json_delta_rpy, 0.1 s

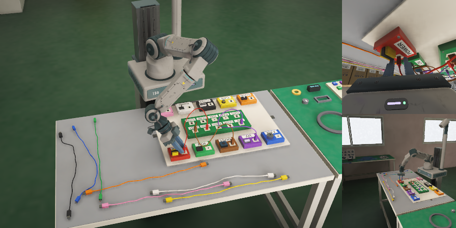R 524 -67 53, 38 48 -79, -78 62 0, 25. Base. Camera 1670 -578 1241, -73 29 -62, 37 93 0

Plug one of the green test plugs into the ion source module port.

{"arm": {"position": {"x": -4.5, "y": -8.0, "z": 10.4}, "rotation": {"roll": -0.1, "pitch": 0.0, "yaw": 0.3}}}
